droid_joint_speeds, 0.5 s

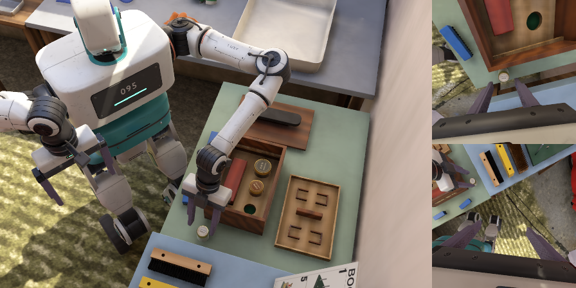R joints -10 135 43 123 -39 85 -128, 300 -221 337, 0 0 -100, 0 -100 0, 128. L joints 98 22 -110 101 -90 56 15, 460 -2 83, 13 -26 -96, 89 45 0, 60. Torso joints 300. Base. Camera 890 -256 1190, -47 34 -81, 60 80 -2

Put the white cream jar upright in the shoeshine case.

[0.00, 0.00, 0.00, 0.00, 0.00, 0.00, 0.00, 0.00, -0.03, -0.01, -0.02, -0.02, -0.03, -0.02, 0.00, 0.53, 0.000, 0.000, 0.000, 0.000]
